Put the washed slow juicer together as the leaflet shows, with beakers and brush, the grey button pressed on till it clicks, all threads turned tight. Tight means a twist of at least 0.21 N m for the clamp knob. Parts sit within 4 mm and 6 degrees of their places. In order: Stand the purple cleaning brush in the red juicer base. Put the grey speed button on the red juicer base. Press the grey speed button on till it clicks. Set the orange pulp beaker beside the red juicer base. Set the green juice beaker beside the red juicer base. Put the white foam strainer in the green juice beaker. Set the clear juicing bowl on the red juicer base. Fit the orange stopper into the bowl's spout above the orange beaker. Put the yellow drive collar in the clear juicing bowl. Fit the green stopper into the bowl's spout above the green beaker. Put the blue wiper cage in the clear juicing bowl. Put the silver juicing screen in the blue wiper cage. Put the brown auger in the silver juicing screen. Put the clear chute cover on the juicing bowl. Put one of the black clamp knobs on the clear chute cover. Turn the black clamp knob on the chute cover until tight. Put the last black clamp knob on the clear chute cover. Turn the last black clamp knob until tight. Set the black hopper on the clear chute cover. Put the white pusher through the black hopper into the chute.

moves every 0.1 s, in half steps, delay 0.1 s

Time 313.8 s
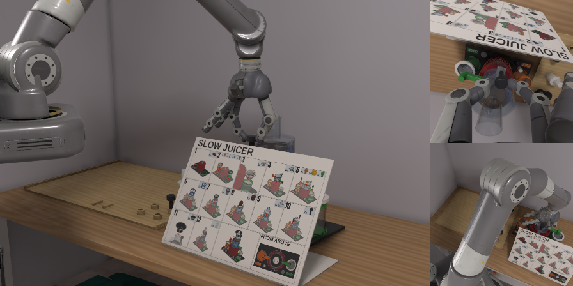C513 R522581620503600505418500557021t500476676i530622659m500521678r470623658e444453596

R500500500502528502500i500492506r500492506
R500500500500518500500t500526488i500492506m500462480r500492506
R498500500500514500500t500527488i500492506m500460479r500492506
R498500500500514500500i500492505m500459478r500492505
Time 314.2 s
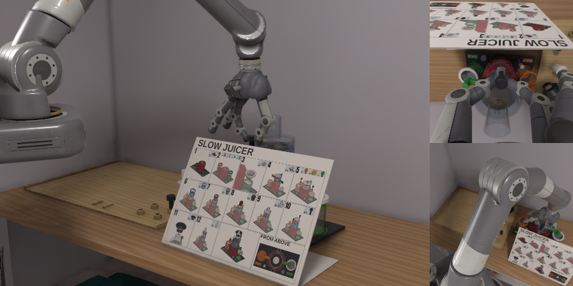C513 R522582620503600505429499570020t500477676i530614666m500520678r470613666e443454597

R498500500500512502500t500528487i500492505r500492505
R498500500502514502500i500492505r500492505e496504511
R498500500502524500500i500492505r500492505
R498500502500532500500t500527488i500492505r500492504
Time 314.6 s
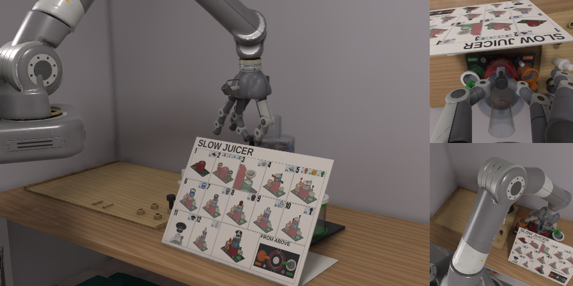C513 R522582620503600505439498579020t500477675i530604672m500520678r470604672e442454599

R498498502500522502500i500492504r500493504
Rr500494503
hold
Ri500497501r500497501
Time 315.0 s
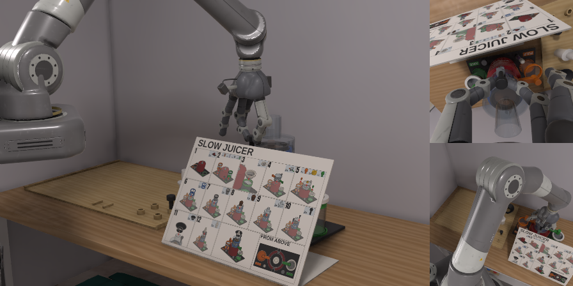C513 R522582620503600504447498585020t500477675i530596676m500520678r470596676e442454600

Rt500521491i500499501m500468485r500499500
R498500500500494500500t500507497i500501500m500489496r500501500
R498500500500486498500t500499500m500501500
R498500500500468498500t500498500m500502500
R500500500498450498500t500497500m500503500
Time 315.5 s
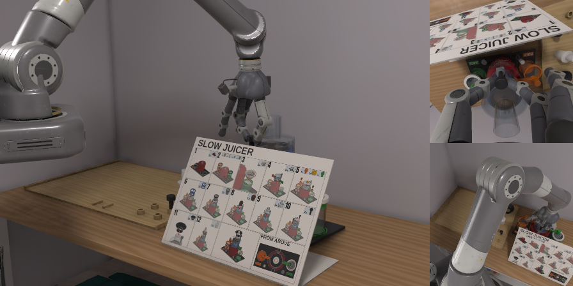C513 R522582620503600505440498580023t500475676i530597676m500522678r470596676e442454599

R500500500498444498500t500497500m500504500
R500500500498448498500t500497500
R500498500498468498500
R500498500500488500500t500499500i500506496r500507496
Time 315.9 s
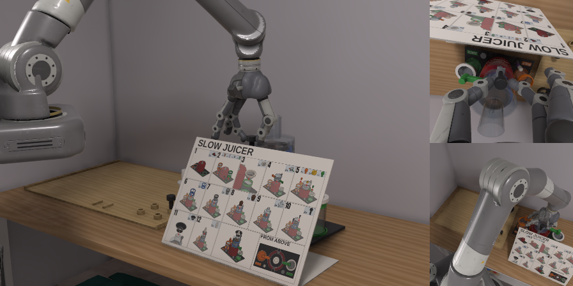C513 R522582620503600505414500552030t500472676i530597676m500526678r470596676e444453595

Ri500515491m500501500r500515491
Ri500517490r500517490
Rt500504500i500523484m500495500r500523484
R502500500500502500500t500505500
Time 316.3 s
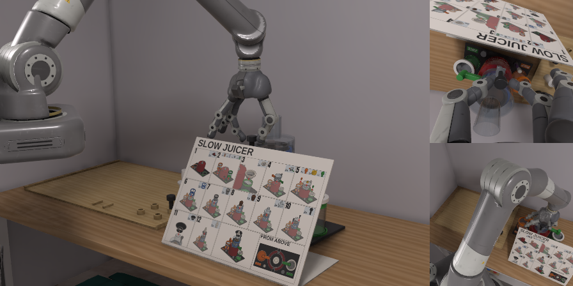C513 R522582620503600505413500550032t500471676i530612667m500527678r470611668e444453595

Rt500505500m500494500
R500500500500504500500t500501500m500494500
R500498500500510500500t500505498i500500499m500491497r500501499
R500500500500522500500t500516494i500494505m500475489r500498502
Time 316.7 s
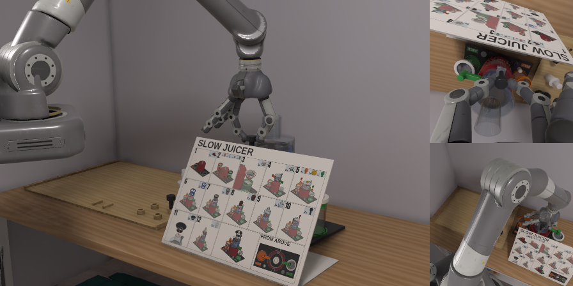C513 R522581620503600505415500552024t500474676i530624657m500522679r470624658e444453595

R500500500502532502500t500527488i500493506m500461479r500494505e493504515
R500498500502538502500t500530487i500492506m500458476r500491507
R500498500502540502500t500530487i500492506m500457476r500490508
R498498500502540502500t500529487i500492506r500493505
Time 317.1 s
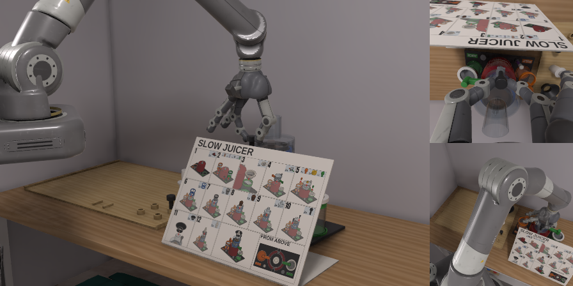C513 R522582620503600505430498572020t500477675i530616663m500520678r470614666e443454598

R498498500500536500500i500492505r500497502
R498498500500522500500i500492505r500498501
Ri500492505r500497502
Ri500492505r500496502
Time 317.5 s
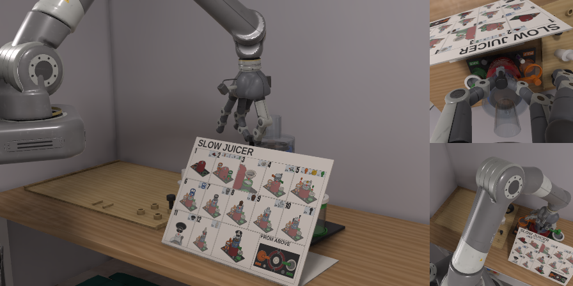C513 R522582620503600505447498585020t500477675i530606670m500520678r470608670e442454600

Ri500492505r500496502
Ri500492504r500497502
Rr500495502
R498498500500496500500t500515494i500499500m500476490r500498501
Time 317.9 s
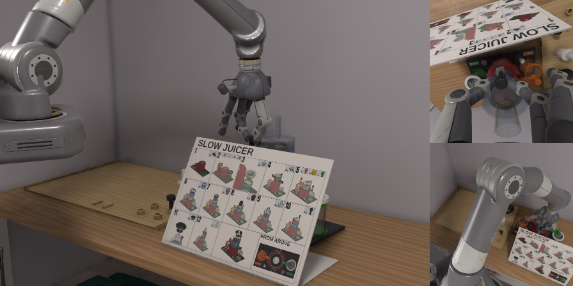C513 R522582620503600505447498585020t500477675i530598675m500520678r470605672e442454600

R498498500500492500500t500499500i500504498m500499500r500501499
R498498500500484500500t500498500m500501500
R498496500500478500500t500498500m500503500
R500498500498460498500t500497500m500503500
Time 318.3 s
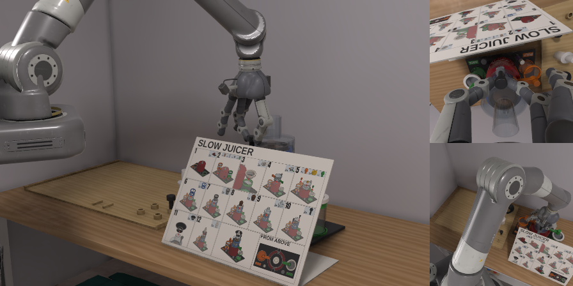C513 R522581620503600505440498580024t500474676i530600674m500522678r470604672e443454598

R500498500499436496500m500503500
R500500500498440498500e507496487
R500500498498468500500
Ri500512493m500502500r500510494
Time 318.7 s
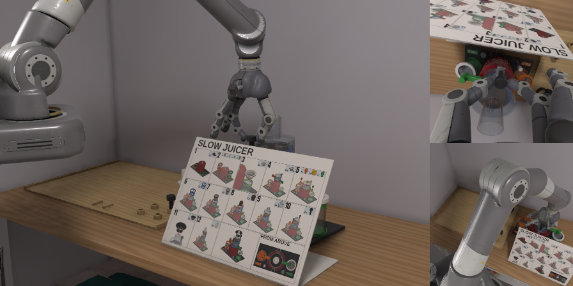C513 R522581620503600505414500551030t500472676i530600674m500525678r470604672e444453596

Ri500516490r500515490
R500498500i500516489r500514490
Rt500508500i500515488m500494499r500512490
R500500500500502500500t500510500
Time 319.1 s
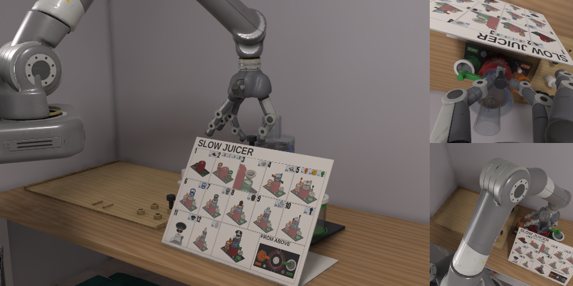C513 R522581620502600504413500550031t500472676i530616664m500526678r470618662e444453596

R500500500500504500500t500504500m500494500
R500500500500506500500t500498500m500499500
R498500500502514500500t500510496i500498502m500484494r500498502
R500502500502528500500t500522491i500495504m500468485r500494505
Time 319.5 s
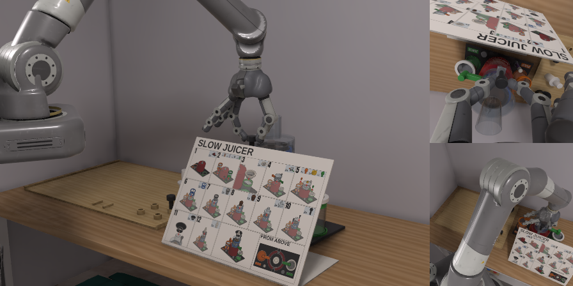C513 R522581620503600505416500555023t500475676i530624657m500521678r470624657e444453596

R500500500502536502500t500531485i500492506m500458476r500493506
R500500500500540502500t500530486i500492506m500459477r500492506
R500500500500540502500i500492506m500459477r500492506
R500498500502538502500i500492505m500458477r500492506
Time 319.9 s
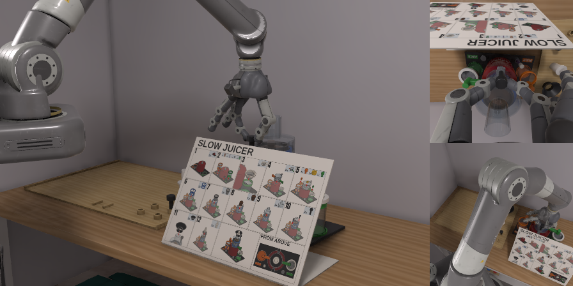C513 R522581620503600504433499574019t500478675i530616663m500520677r470617664e443454598

R500498500502530500500i500492505r500492505
Ri500492505r500492505
R500498502500502500500i500494504r500492505
Ri500494504r500492505
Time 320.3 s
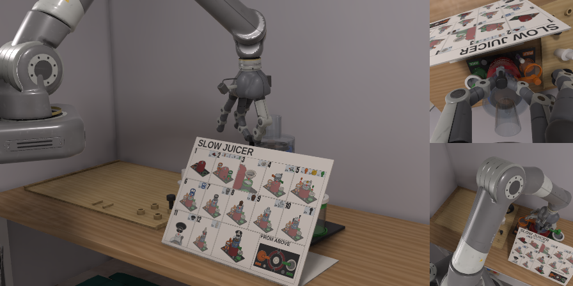C513 R522581620503600505447497585019t500478675i530607669m500520677r470607670e442454599

Ri500493504r500492504
R498498500500496500500t500515495i500498501m500477491r500498501
R498498500500492500500t500499500i500503498m500499500r500505497
R500500500500478498500t500498500m500501500
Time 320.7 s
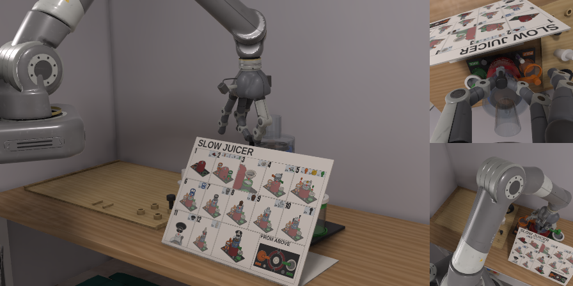C513 R522581620503600505445497584020t500477675i530601673m500521678r470600674e442454599

R500500500498458498500t500498500m500502500e501498494
R500500500498448498500t500497500m500503500
R500500500498444498500
R500500500498456498500
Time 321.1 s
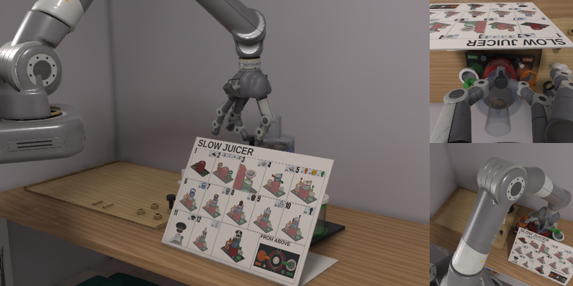C513 R522581620503600505422499562027t500474676i530605670m500524678r470605671e444453596

R500500498498480500500i500506497m500502500r500506497
R500500500500496500500t500499500i500513492r500512492
Ri500515490r500513491
Rt500499500i500512491m500501500r500510491
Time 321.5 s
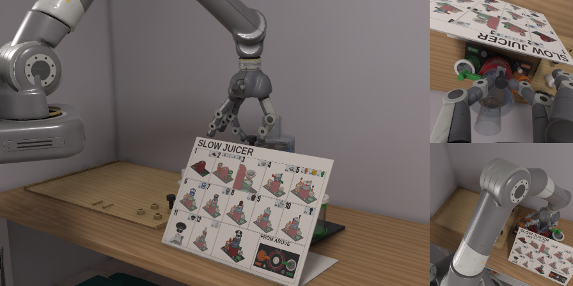C513 R522581620503600505413500550030t500472676i530616664m500526678r470615666e444453595

Rt500505500i500509493m500495500r500510491
Rt500505500m500495500
R498500500500504500500m500495500
R498500500500506500500t500499500m500499500
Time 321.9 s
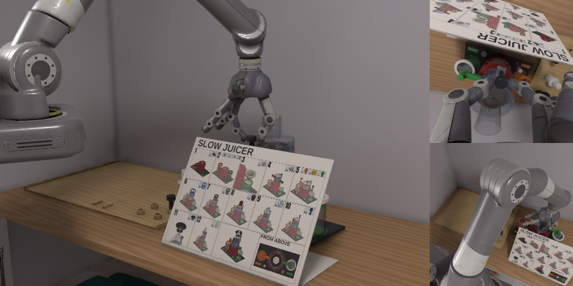C513 R522581620503600505414500550024t500475676i530625657m500523678r470619662e444453595

R500500500500514500500t500510496i500498502m500484494r500504497
R500500500502528502500t500521491i500494505m500468485r500500499
R500500500502536502500t500530486i500491508m500458476r500496503
R500498500502538502500i500492507m500459477r500492506
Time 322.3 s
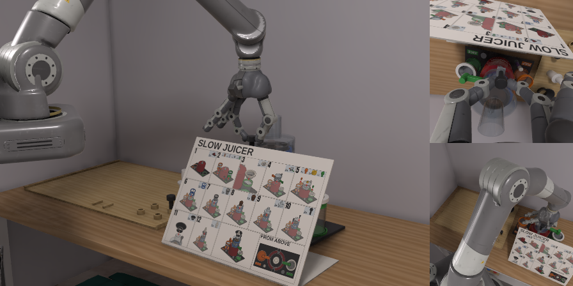C513 R522581620503600505423499563020t500476675i530621660m500520677r470620661e443453597

R500498500502540502500i500492506r500492506
R500498500500540502500i500492506r500492506e490504518
R498498500500530500500i500494504r500492505
R498498500500514500500i500498501r500492505
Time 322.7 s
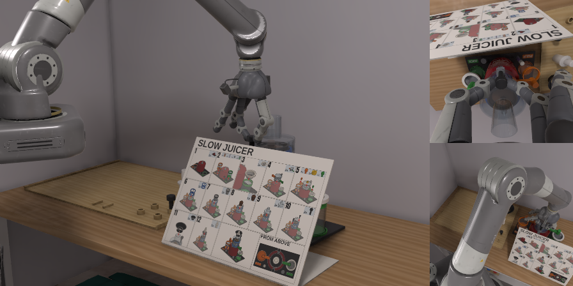C513 R522581620503600505446498584019t500477675i530608670m500520677r470610669e442454600

Rr500492505
Ri500502499r500492504
hold
hold
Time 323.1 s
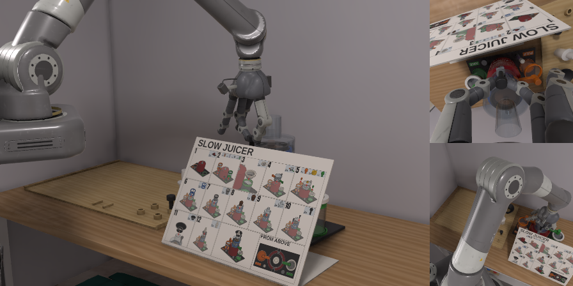C513 R522581620503600504447498585019t500477675i530604673m500520677r470601674e442454600

R500498500500494500500t500521491i500502499m500468484r500498501
R498498500500486500500t500507498i500499500m500488496r500501500
R498498500500468498500t500499500i500498501m500501500r500502499
R500498500498450498500t500498500m500502500r500502499
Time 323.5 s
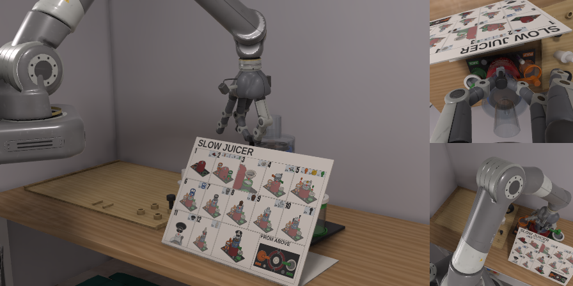C513 R522581620503600505440498580021t500476675i530605672m500521677r470599674e443454598

R500500500498444498500t500497500m500503500
R500500500498448498500e504496489
R500500500498468498500i500501500m500502500r500502499
hold
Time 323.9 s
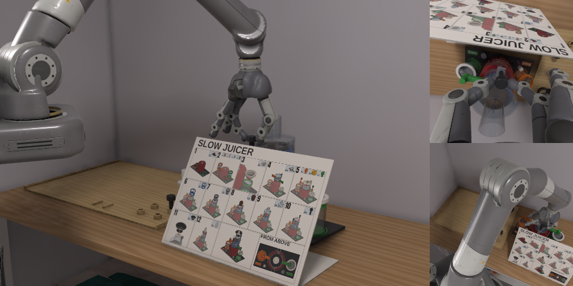C513 R522581620503600504414500551027t500473675i530605672m500524678r470600674e444453596

Rt500499500i500510493m500502500r500512493
Ri500511492r500516490
Rt500503500i500518486m500497500r500521485
Rm500496500
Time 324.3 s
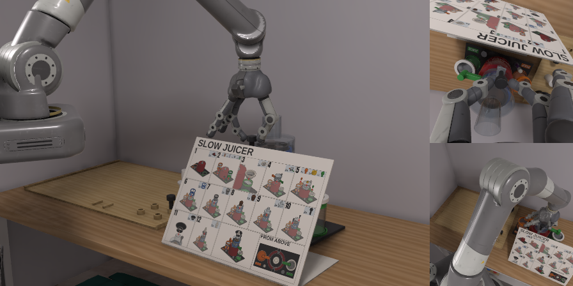C513 R522581620503600504413500550029t500473675i530614666m500526678r470613666e444453596

hold
R500500500502504500500t500499500m500496500
R500500500502510500500t500503499m500494498
R498500500500522502500t500515495i500497503m500477491r500497502
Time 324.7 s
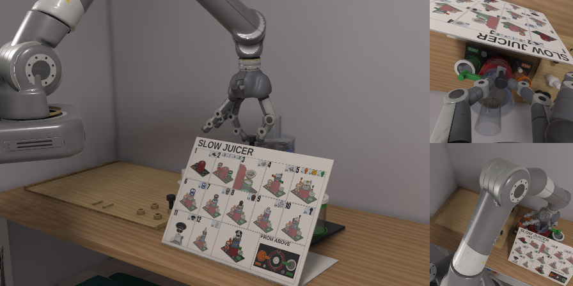C513 R522581620503600505415500553024t500474675i530625657m500522678r470624657e444453596

R500500500500532502500t500526489i500493506m500463481r500493506
R500500500502538502500t500529487i500491508m500459477r500492506
R500498498502540502500t500529487i500492506m500459477r500492506
R500498500502540502500i500492506r500492506
